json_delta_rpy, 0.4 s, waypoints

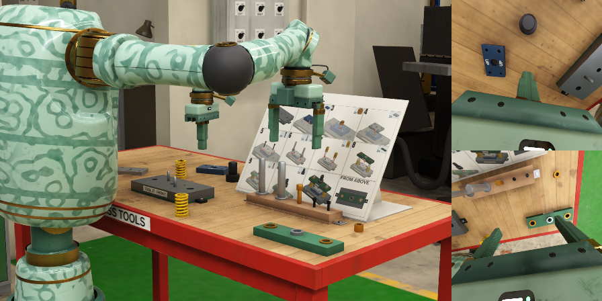R 438 -379 194, -1 0 -100, 26 -97 -1, 110. L 479 151 98, 0 0 -100, -86 -52 0, 0. Base. Camera -397 -1616 439, 47 87 -18, 88 -47 0

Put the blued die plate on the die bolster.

{"right": {"position": {"x": -0.3, "y": -0.3, "z": -0.2}}, "left": {"position": {"x": 20.1, "y": 16.9, "z": -13.5}, "rotation": {"roll": 0.0, "pitch": 0.1, "yaw": 2.0}, "grip": 0.51}, "base": {"forward": 0.1, "left": 0.1, "turn_left": 0.0}}
